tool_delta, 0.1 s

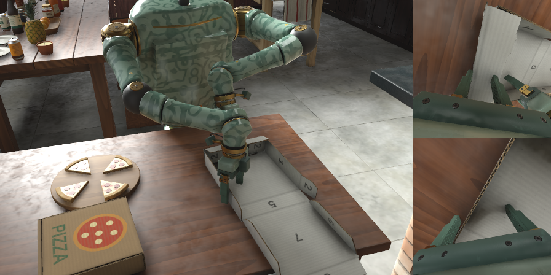R 53 700 843, -3 100 -6, 46 7 89, 95. L 62 646 1023, 14 93 -33, 32 -36 -88, 39. Base. Camera 718, -2 53 85, 100 3 0

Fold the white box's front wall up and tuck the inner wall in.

R503499510503501501501 L503501500484507501501 B500500500
